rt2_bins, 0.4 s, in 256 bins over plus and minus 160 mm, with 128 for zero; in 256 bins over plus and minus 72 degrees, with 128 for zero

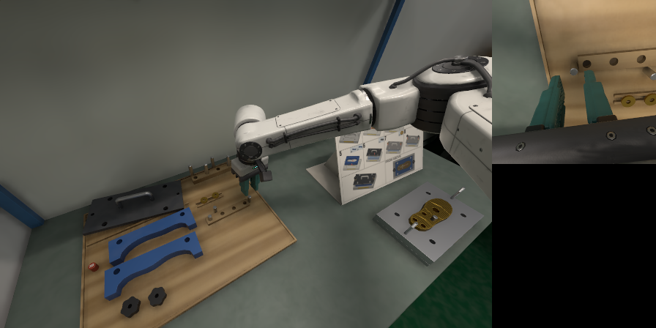R 834 -92 76, 0 0 -100, -1 100 0, 27. Base. Head -35 42. Camera 511 147 540, 61 -42 -67, -57 -82 0

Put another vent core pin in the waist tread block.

0 128 128 116 128 128 128 182 128 128 128 128 128
